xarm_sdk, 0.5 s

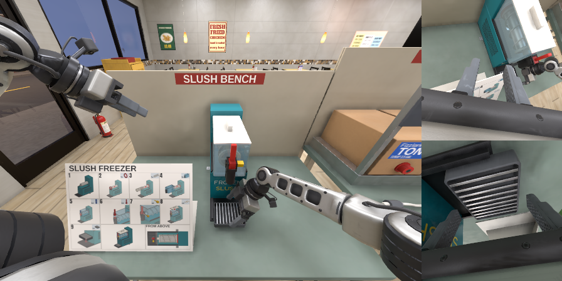R 432 132 56, -25 44 -86, -87 -49 0, 102. L 327 392 442, 70 -14 -70, 0 -98 19, 37. Base. Head 30 33. Camera 117 44 580, 73 42 -54, 50 -87 0
right.set_servo_cartesian([432.1, 132.1, 56.0, 179.7, 30.2, -60.7])
right.set_gripper_position(789)
left.set_servo_cartesian([327.3, 392.2, 442.1, 164.5, -43.5, 10.9])
left.set_gripper_position(289)
base.move(0.0, 0.0, 0.0)
head.move(29.9, 32.8)

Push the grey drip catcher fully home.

right.set_servo_cartesian([394.7, 115.1, 61.7, 179.8, 30.1, -60.7])
right.set_gripper_position(416)
left.set_servo_cartesian([327.3, 392.2, 442.2, 164.5, -43.5, 10.9])
base.move(-0.2, 0.0, 0.0)
